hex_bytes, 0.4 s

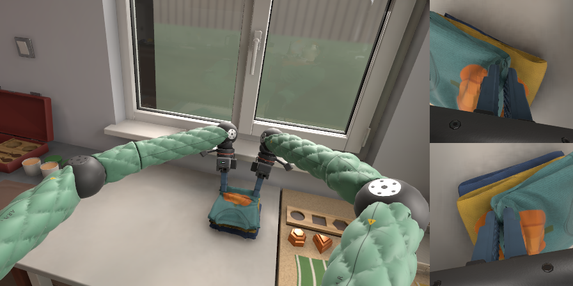R 199 604 787, -20 92 -32, -21 -36 -91, 7. L 79 607 811, 3 92 -38, 21 37 91, 7. Base. Camera 686, 3 46 89, 100 -7 0

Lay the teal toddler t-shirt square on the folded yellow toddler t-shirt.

8027E5811800800800F0480681780F7ED8067FFEF5800800800
